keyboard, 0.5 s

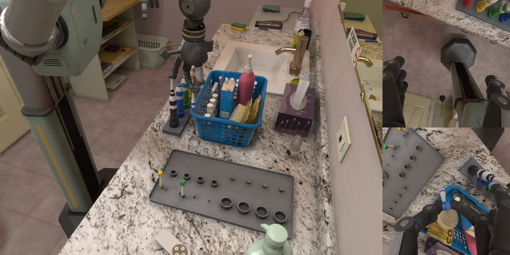R 3 416 688, -2 100 3, -45 -4 89, 6, tips 0 -13 144, 23 78 145, 0 11 146, -23 81 143. L -169 325 1111, 0 100 0, -6 0 -100, 126, tips 0 76 145, 23 -74 147, 0 -74 147, -23 -74 147. Base. Camera 670, 0 64 77, 100 0 0

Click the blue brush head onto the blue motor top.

R> a36 r62 w115 q30 x6 ring 0 -4 2
